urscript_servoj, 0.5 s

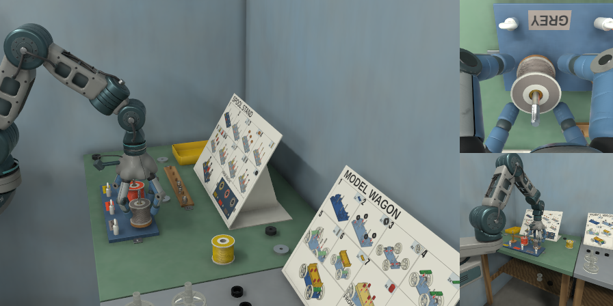R joints 28 -30 21 115 0 44 -55, 560 -68 872, 0 0 -100, 54 84 0, 74, tips 0 -47 157, 47 0 157, 0 46 157, -47 0 157. Torso joints 570. Base. Camera 698 -1315 1544, 8 92 -39, 100 -9 0
servoj([0.4973, -0.5292, 0.3681, 2.0022, 0.0020, 0.7694, -0.9673])
rq_move(137)
set_thumb([0.000, -0.047, 0.157])
set_index([0.047, 0.000, 0.157])
set_middle([0.000, 0.046, 0.157])
set_ring([-0.047, 0.000, 0.157])
set_torso([0.570])
set_base([0.000, 0.000, 0.0000])

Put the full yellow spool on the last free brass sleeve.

servoj([0.4891, -0.5190, 0.2423, 1.9467, 0.0026, 0.9506, -0.9701])
set_index([0.048, 0.000, 0.157])
set_middle([0.000, 0.047, 0.157])
